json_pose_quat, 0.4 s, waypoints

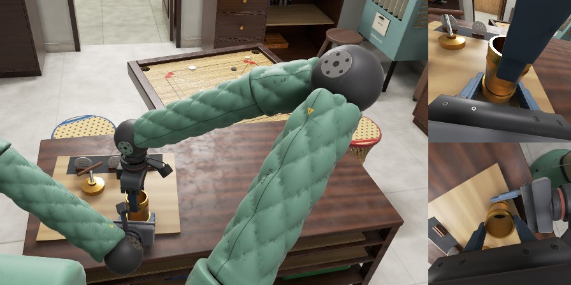R 552 -264 99, 0 0 -100, -90 43 0, 58. L 551 -263 26, 85 -31 -42, -34 -94 0, 68. Camera -200 -153 904, 72 -30 -63, -34 -94 7
{"right": {"position": [0.552, -0.264, 0.099], "rotation": [0.003, -0.535, 0.845, 0.001], "gripper": 0.058}, "left": {"position": [0.551, -0.263, 0.026], "rotation": [0.094, 0.831, -0.146, 0.528], "gripper": 0.068}}

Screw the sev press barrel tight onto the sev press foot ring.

{"right": {"position": [0.553, -0.264, 0.100], "rotation": [-0.002, -0.558, 0.830, 0.002], "gripper": 0.070}, "left": {"rotation": [0.094, 0.831, -0.146, 0.529], "gripper": 0.057}}
